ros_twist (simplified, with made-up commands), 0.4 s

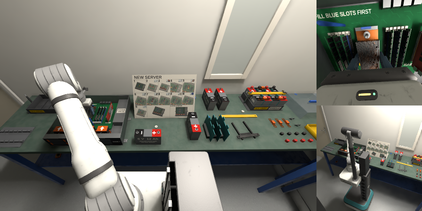R 415 -532 42, 0 1 -100, -100 -2 0, 56. Base. Head -90 46. Camera -76 69 737, 0 -70 -72, -100 0 0

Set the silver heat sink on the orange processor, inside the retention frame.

twist: {linear: {x: 0.001, y: 0.000, z: -0.003}, angular: {x: -0.01, y: 0.00, z: -0.02}}
gripper: {position: 0.071}
cmd_vel: {linear: {x: 0.000, y: 0.000}, angular: {z: 0.000}}
head: {pan: 0.00, tilt: 0.00}
